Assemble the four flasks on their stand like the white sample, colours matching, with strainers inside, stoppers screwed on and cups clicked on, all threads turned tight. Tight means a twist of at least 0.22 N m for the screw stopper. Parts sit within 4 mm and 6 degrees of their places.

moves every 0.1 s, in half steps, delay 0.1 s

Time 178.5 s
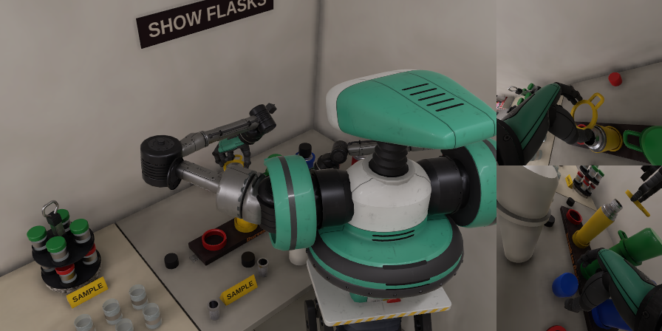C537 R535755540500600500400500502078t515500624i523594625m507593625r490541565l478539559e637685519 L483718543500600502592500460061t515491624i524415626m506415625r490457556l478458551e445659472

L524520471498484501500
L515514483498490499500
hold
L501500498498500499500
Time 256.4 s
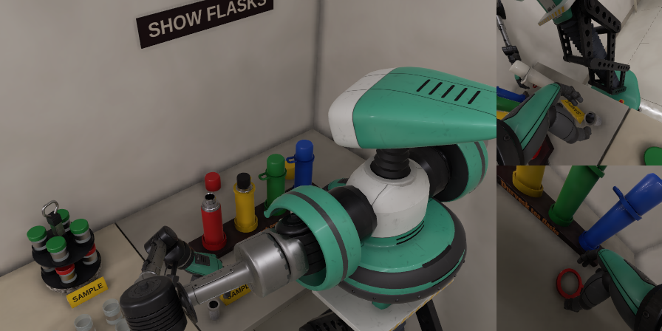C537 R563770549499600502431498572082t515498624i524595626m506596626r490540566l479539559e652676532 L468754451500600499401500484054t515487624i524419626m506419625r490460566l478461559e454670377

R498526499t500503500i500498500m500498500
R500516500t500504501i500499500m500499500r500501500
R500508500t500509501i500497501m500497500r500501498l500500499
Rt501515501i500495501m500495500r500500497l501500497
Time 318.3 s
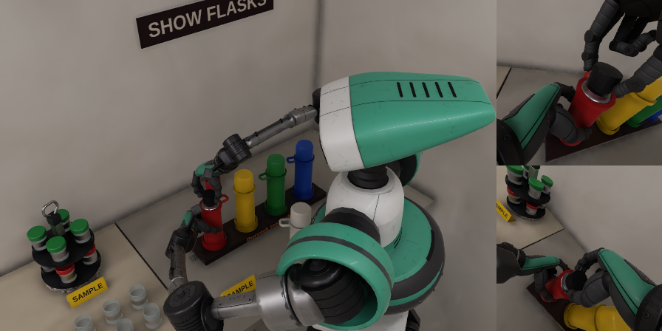C537 R463724518499600500419500559040t515518624i523573625m506574625r490541566l479539559e552674555 L464753517565557550561500421053t515488624i524420625m506420625r490460563l479461557e466698396

Ri500496500m500496500 Lr500500497l501499498
Ri500496500m500496500 Lt503464491r500500497l500500498
Ri500496500m500496500
Rt500502500i500499500m500499500 Lr500499497l500500498
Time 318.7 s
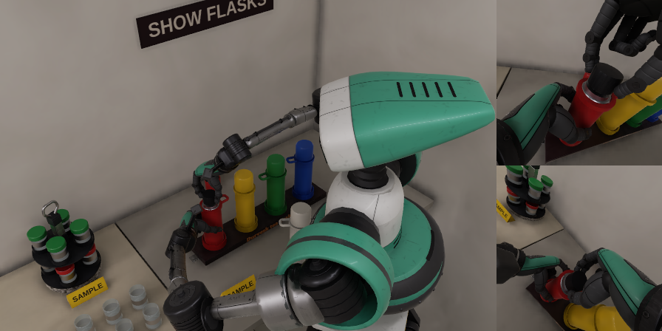C537 R463724518499600500419500559038t515516624i524569625m506570625r490541566l479539559e552674555 L464753517565557550561500421053t515488624i523421625m506421625r491460560l479460554e466698396

R502500499501504498500t501515498i499495499m500495498r500500499l500500499
R502500499501526498500t502528494i499489497m499489496r500500497l500500497
R500500500500550500500t503534490i498484495m499484494 Lr499499499l500499499
R500500500500542500500m499483493r500500497
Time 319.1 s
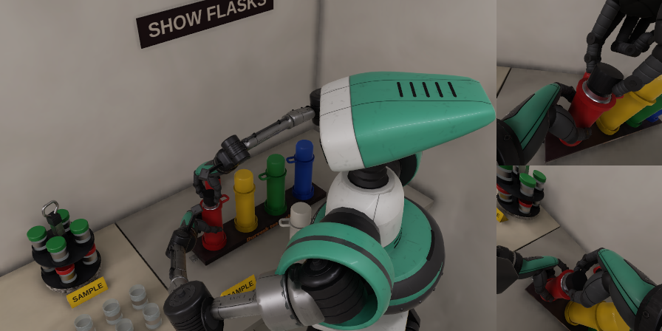C537 R463724518500600500431500572033t512520624i524567625m506570625r490540564l479539557e548676553 L464753517565557550561500421053t515488624i523421625m506420625r490459557l479460552e466698396

R500500500500520500500t507534490i498483495m499481493r500500497l501501498
Rt510534490l501501498 Lm500518495r500499499l500499499
Rt511534489r500500497l501501498
R502500501500504500500t512535489r500500497l500500498e494494498
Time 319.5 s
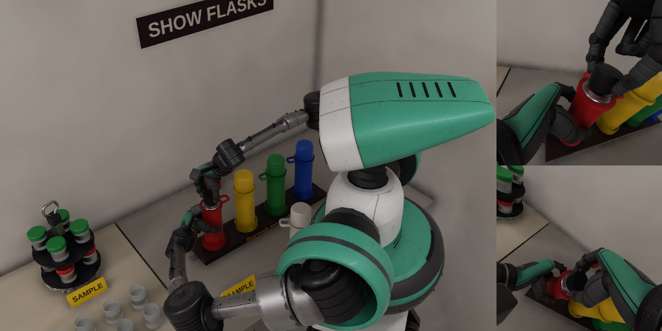C537 R463724518499600500437500578033t510520624i525566625m506569625r490540561l479540555e546676552 L464753517565557550561500421053t515488624i523421625m506420625r490458556l478459551e466698397

R500500500500528500500e474500489
R500500500501552498500r500501497l500500498
R501500498501544498500
Rt516534489i495484495l500501498
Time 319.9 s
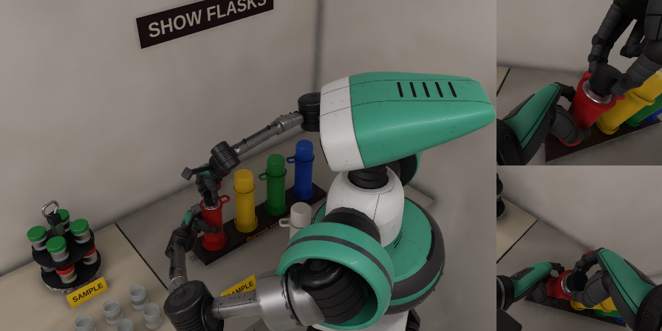C537 R463724518500600500456500590031t507520624i526565625m506569625r491541558l479540553e542677550 L464753517565557550560500420053t514488624i524420626m507419626r490458556l478458551e466698397

R502500501500506500500t519535489m499481492r499501499
Rt521535488
Rt515529493i497488496m500484494l500501500 Lt505471495i498515498m499515496
Rt507511499i499495499m501494499l500500501 Lt502489499i499506499m500506499
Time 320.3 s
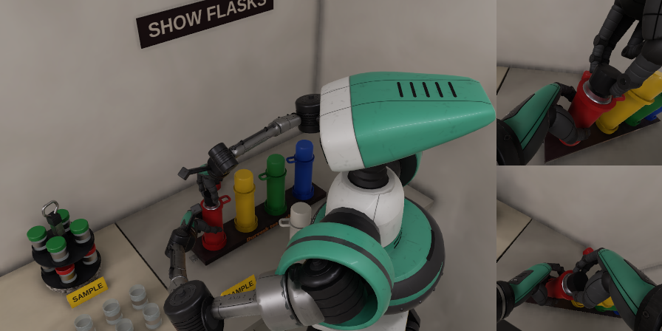C537 R463724518499600500459500591032t506520624i525565625m505569625r490542556l478541551e540677549 L464753517566557549560500420053t513487624i524420626m507419626r490458556l478458551e466698397

R498500499501506498500t499500500i501500500m501500500r501499500 L496502499502498501500t500501500i500499500m499500500
Rt500499500i500501500m500501500l500499500 Lt500501500i500499500m500499500
Rt501499500i500502500m499502500 Lt500501500i500498500m500498500
Rt501498500i499503500m499502500 Lt500501500i500498500m500498500
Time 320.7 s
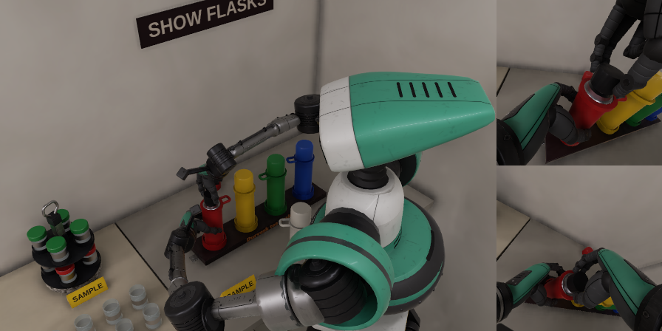C537 R463724518500600500460500592036t505518624i526566625m506571626r491541557l478541552e539677549 L464753517565557550560500420058t514491624i524419626m507417626r490458556l478458551e467698397

Rt502496500i499506500m500505500r500500501l501500501 Lt500505500i500495500m500495500r500500501l500500501
Rt505493500i500515499m500511499r500499502 Lt501510500i500490500m500491500r500500503l500501503
R500498500t507501501i499507500m501503500r499500505l501499505 L500498500t501503500i500497500m499497499r500501503
R499486502t506498501i499507500m500505500r499499504 L491490494t501504500i500495500m499495499r500502507l501502505
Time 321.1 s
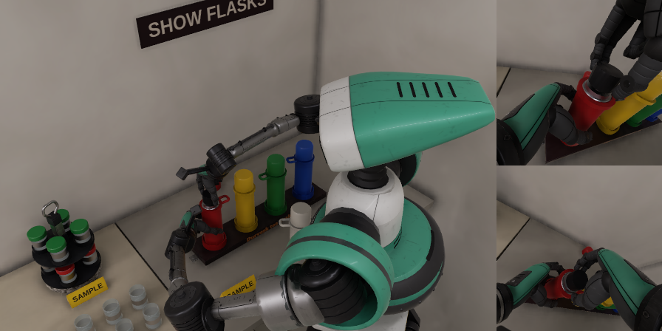C537 R463724518500600500461500592050t508513624i525577625m506579625r491540558l479541552e539677549 L464753517565557550561501421071t514497624i524411626m507411626r490458558l478459553e467698396

R501472502499498502500t505494500i499507500m500507500l500499503 L481482485498498499500t501503500i500495500m499496500l500500503e485478488
R500458508499500502500i499508500r500500502l500500502 L468470473m500495500r500500504l500500503
R499454518499504502500t502495500m500505500r500500502l500500502 L457462461r500500502l500500502
R498458539499512504500r500500502e512478509 L451456445r500500502
